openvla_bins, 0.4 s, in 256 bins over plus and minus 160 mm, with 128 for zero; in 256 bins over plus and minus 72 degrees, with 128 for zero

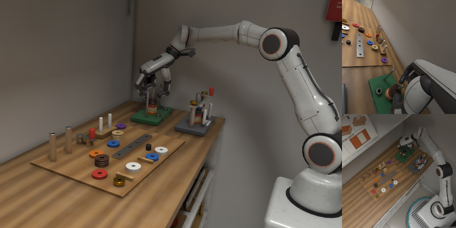R -79 -67 1229, -9 95 31, -94 3 -35, 21, tips 24 37 155, 24 95 156, 9 64 89, -15 61 79, -31 60 72. Base. Camera 1276, 9 -95 -31

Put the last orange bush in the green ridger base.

118 105 80 130 120 127 48 127 126 128 128 130 128 128 126 139 129 125 136 128 126 134 128 128 128
